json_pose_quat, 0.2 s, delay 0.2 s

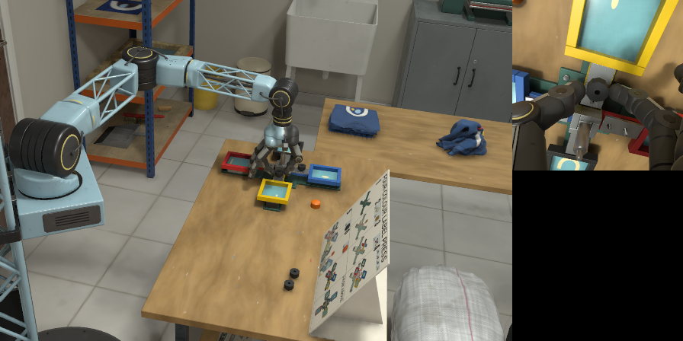R 795 124 73, 3 -1 -100, -93 36 -4, 27, tips 0 -27 176, 30 95 176, 0 23 177, -30 95 176. Base. Camera -28 -1409 1117, 37 77 -52, 92 -40 7
{"arm": {"position": [0.795, 0.124, 0.073], "rotation": [0.010, -0.568, 0.823, -0.015], "gripper": 0.027, "thumb": [0.000, -0.027, 0.176], "index": [0.030, 0.095, 0.176], "middle": [0.000, 0.023, 0.177], "ring": [-0.030, 0.095, 0.176]}, "base": [0.000, 0.000, 0.000]}

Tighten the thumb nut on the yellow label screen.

{"arm": {"position": [0.796, 0.124, 0.078], "rotation": [0.015, -0.793, 0.609, -0.011], "gripper": 0.033, "thumb": [0.000, -0.030, 0.176], "index": [0.030, 0.117, 0.163], "middle": [0.000, 0.027, 0.177], "ring": [-0.030, 0.114, 0.166]}}
